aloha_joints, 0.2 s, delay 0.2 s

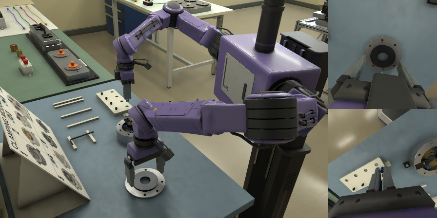R joints 122 61 57 114 -49 -96 77, 463 -264 86, 0 0 -100, 0 100 0, 11. L joints 122 37 50 109 -49 -77 10, 471 155 45, 1 0 -100, -95 -33 -1, 92. Torso joints 706. Base. Camera 593 786 680, -22 -82 -53, -97 25 2
[2.134, 0.652, 0.872, 1.909, -0.861, -1.341, 0.166, 0.98, 2.128, 1.060, 1.002, 1.983, -0.851, -1.684, 1.339, 0.11, 0.706, 0.000, 0.000, 0.000]

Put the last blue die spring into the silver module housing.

[2.135, 0.652, 0.872, 1.910, -0.861, -1.341, 0.168, 0.98, 2.077, 0.763, 1.088, 1.962, -0.805, -1.592, 1.546, 0.00, 0.705, 0.000, 0.000, 0.000]
